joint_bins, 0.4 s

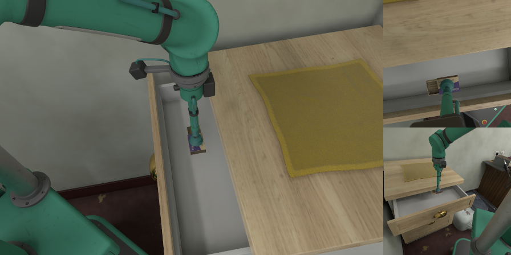R joints -73 5 27 93 -18 66 11, 202 469 870, 1 -1 -100, 71 -71 1, 0. Torso joints 462. Camera 442 183 1424, -40 45 -80, 81 58 -7

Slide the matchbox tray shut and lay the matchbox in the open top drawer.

102 155 135 108 133 112 160 0 128
